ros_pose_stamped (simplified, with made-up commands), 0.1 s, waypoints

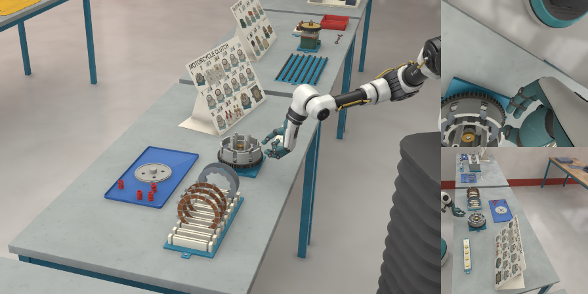R 407 -498 109, 76 -41 -50, -30 45 -84, 16, tips 15 31 124, 24 62 125, 7 62 125, -10 40 66, -22 40 59. Base. Camera 890 1239 1054, -16 -87 -47, -98 18 1
pose: {position: {x: 0.4074, y: -0.4982, z: 0.1087}, orientation: {x: -0.345, y: 0.794, z: -0.395, w: 0.308}}
gripper: {position: 0.0164}
thumb: {thumb_x: 0.0147, thumb_y: 0.0310, thumb_z: 0.1242}
index: {index_x: 0.0235, index_y: 0.0624, index_z: 0.1254}
middle: {middle_x: 0.0068, middle_y: 0.0623, middle_z: 0.1254}
ring: {ring_x: -0.0097, ring_y: 0.0398, ring_z: 0.0657}
little: {little_x: -0.0217, little_y: 0.0395, little_z: 0.0590}
base: {forward: 0.0000, left: 0.0000, turn_left: 0.000}

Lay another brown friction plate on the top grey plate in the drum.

pose: {position: {x: 0.4180, y: -0.4623, z: 0.1175}, orientation: {x: -0.292, y: 0.827, z: -0.355, w: 0.323}}
gripper: {position: 0.0165}
thumb: {thumb_x: 0.0148, thumb_y: 0.0309, thumb_z: 0.1242}
index: {index_x: 0.0235, index_y: 0.0626, index_z: 0.1254}
middle: {middle_x: 0.0067, middle_y: 0.0624, middle_z: 0.1254}
ring: {ring_x: -0.0098, ring_y: 0.0400, ring_z: 0.0650}
little: {little_x: -0.0215, little_y: 0.0396, little_z: 0.0591}
base: {forward: 0.0000, left: 0.0008, turn_left: 0.000}
